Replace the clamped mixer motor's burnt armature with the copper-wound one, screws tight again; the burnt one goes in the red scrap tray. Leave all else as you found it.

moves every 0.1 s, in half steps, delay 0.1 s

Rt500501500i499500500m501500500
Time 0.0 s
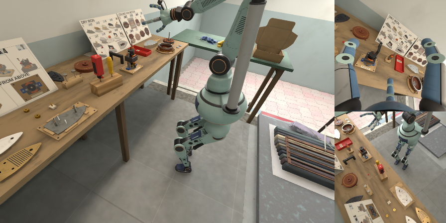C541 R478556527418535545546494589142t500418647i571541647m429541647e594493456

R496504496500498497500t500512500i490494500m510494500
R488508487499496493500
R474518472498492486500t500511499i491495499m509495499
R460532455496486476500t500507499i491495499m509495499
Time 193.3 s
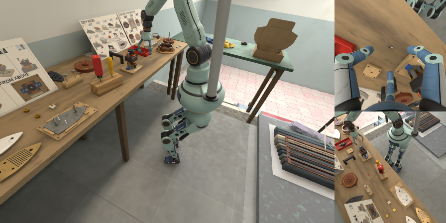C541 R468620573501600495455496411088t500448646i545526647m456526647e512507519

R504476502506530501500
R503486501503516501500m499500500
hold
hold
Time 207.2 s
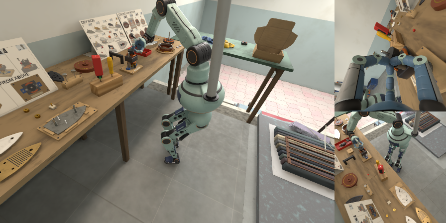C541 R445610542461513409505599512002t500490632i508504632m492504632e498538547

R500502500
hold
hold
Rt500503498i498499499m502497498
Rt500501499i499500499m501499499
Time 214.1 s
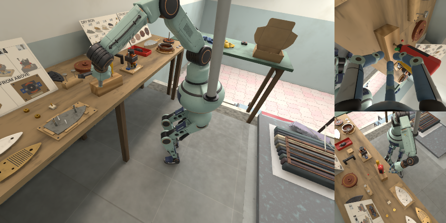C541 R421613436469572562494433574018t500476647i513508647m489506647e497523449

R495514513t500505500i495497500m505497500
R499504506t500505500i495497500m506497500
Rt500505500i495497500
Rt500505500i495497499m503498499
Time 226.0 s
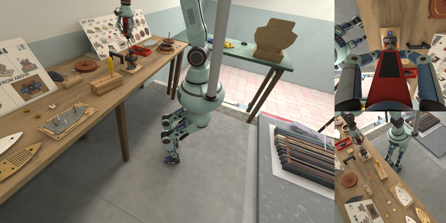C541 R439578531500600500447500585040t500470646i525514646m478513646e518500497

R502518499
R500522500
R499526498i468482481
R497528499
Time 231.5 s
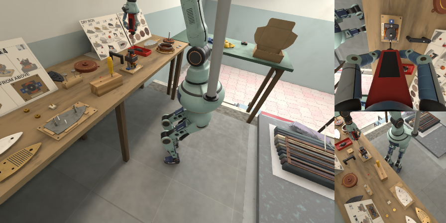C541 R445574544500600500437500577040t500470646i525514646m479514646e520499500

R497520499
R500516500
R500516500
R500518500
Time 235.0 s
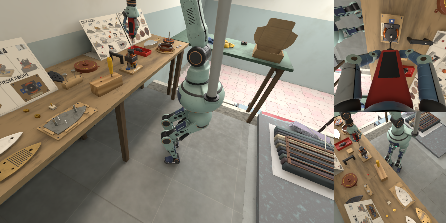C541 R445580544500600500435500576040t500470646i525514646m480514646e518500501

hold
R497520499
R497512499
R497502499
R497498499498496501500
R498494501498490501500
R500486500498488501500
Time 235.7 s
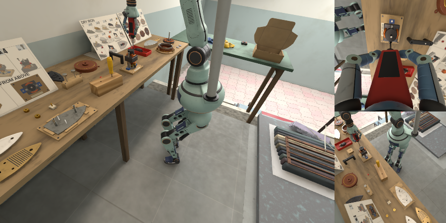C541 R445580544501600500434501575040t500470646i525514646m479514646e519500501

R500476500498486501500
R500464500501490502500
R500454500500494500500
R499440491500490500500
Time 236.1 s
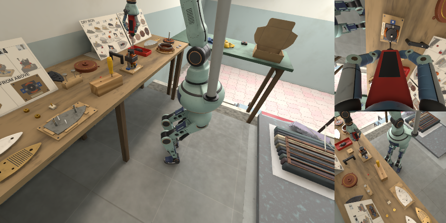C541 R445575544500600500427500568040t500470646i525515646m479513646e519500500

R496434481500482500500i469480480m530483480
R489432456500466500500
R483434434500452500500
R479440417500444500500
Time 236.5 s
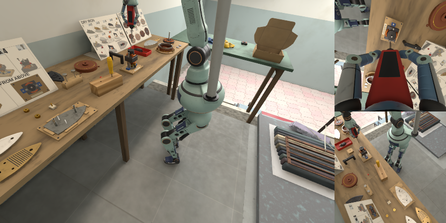C541 R443560537500600500415500552040t500470646i525515646m479513646e521499497

R476450412500442500500
R473460409498440501500
R472466407497436499500
R468474405497434499500
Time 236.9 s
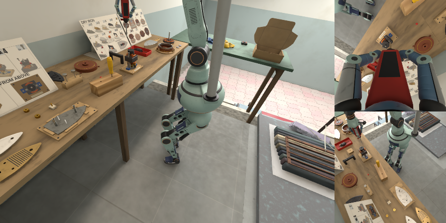C541 R438549517500600500400500509040t500470646i525514646m479513646e520499494

R467482406498436501500
R465490407498434501500
R465498407498434501500
R464508410498434501500
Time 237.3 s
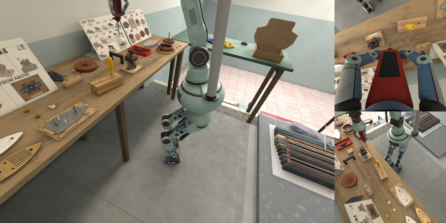C541 R431546499500600500406500466040t500470646i525514646m479513646e516500491

R464514413498434501500
R463526416498434501500
R461536420498434501500
R461546427498436501500
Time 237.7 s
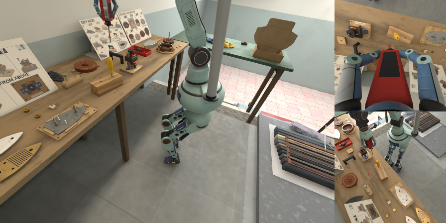C541 R423550480500600500435500424040t500470646i525514646m479513646e508504486

R464556430498434501500
R466566441498436501500m530484480
R469576448498436501500
R472586456499434503500
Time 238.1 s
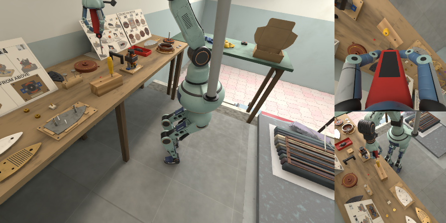C541 R415562465500600499479500402040t500470646i525515646m479513646e500510481

R476590465499436503500
R484590477500442500500
R489582488500452500500
R495558496498466501500
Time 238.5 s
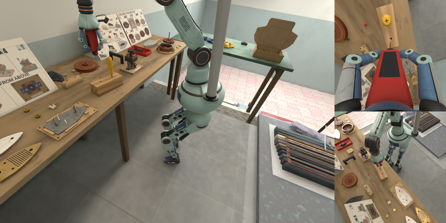C541 R410582456501600500527500404040t500470646i525515646m479514646e494515477

R499536498498480501500
R500514500499490503500
R501502502
R501498502
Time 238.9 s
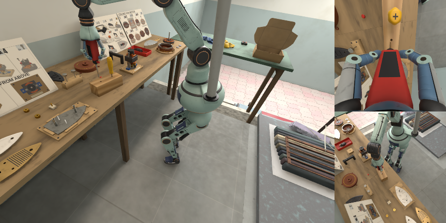C541 R409591456500600499544499410040t500470646i525515646m479514646e493517476

hold
R500500500
R504508499
R508518497i469479480m531485480
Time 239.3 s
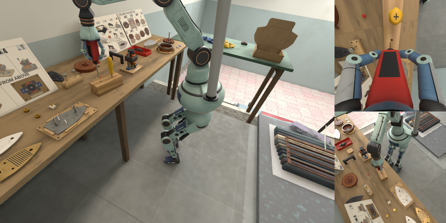C541 R409592456500600499544500410040t500470646i525515646m479514646e493516477

R508524497
R506528498
R504528499
R502528499
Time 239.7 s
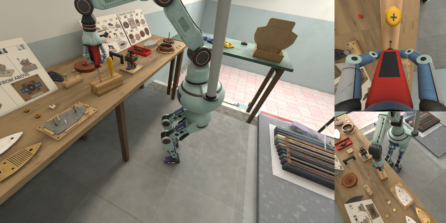C541 R410598455500600499544500410040t500470646i525514646m480514646e493516476

R500536500
R500544500
R500546500
R500544500
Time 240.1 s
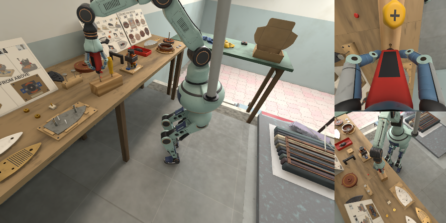C541 R410607455500600499544499410040t500470646i525514646m480514646e492518476

R500532500
R500518500
R500508500
hold
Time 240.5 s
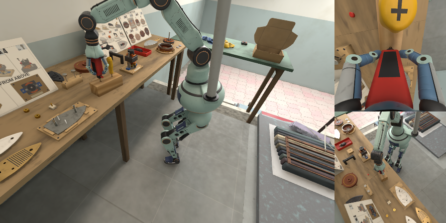C541 R410613455500600499544499410040t500470646i526514646m480514646e490520476

hold
R500502500t500514495i483489492m517492492
Rt500501500i499500500m501500500
Rt500498500i502501500m498501500
Rt500496500i503502500m497502500
Rt500493500i505503500m490505500
R503502501t500493500i505503500m489505500
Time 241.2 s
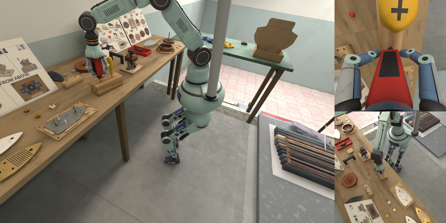C541 R410613455499600499544500410047t500466646i529516646m477516646e490520476

Rt500497500i503502500m492503500
R500502500
R500496500t500498500i503502500m496501500
R500486500
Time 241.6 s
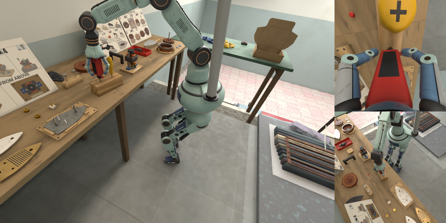C541 R411613455500600499544500410059t500462646i532518646m468519646e490519476

R500464500
R500442500
R500426500
R501420502
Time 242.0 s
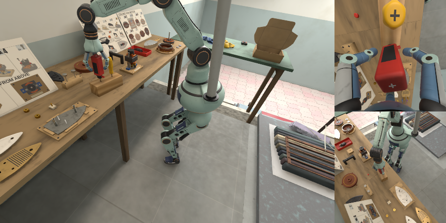C541 R411604455500600499544500410065t500459646i535520646m465520646e492518476

R500416500
R500418500
R504418502499500503500
R512418504498500508500
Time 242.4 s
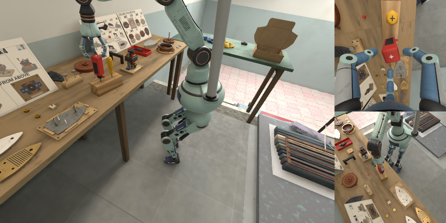C541 R411585455499600499544500410065t500459646i535520646m465520646e495515477

R532430507496500519500t500488500i511506500m489506500
R552448512492500530500
R559468515492500530500
R545486512495500521500
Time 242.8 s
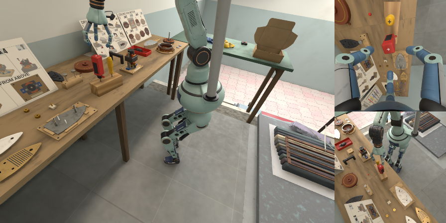C541 R418572457482598495544503410084t500449646i543525647m456525647e510504481

R523498506497500509500
R506502501499500503500
hold
R500500500
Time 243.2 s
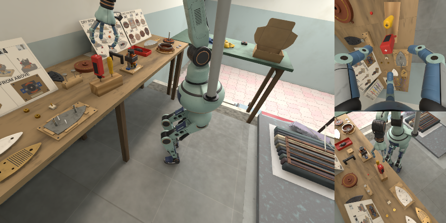C541 R423571458475597493544505410089t500447646i546526646m454526646e522498484

hold
hold
hold
hold
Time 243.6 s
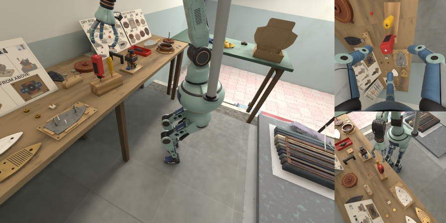C541 R423571458475597493544505410089t500447646i546526646m454526646e522498484

hold
hold
hold
hold
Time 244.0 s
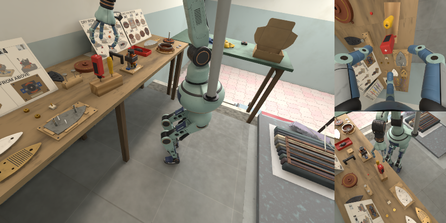C541 R423571458475597493544505410089t500447646i546526646m454526646e522498484

done
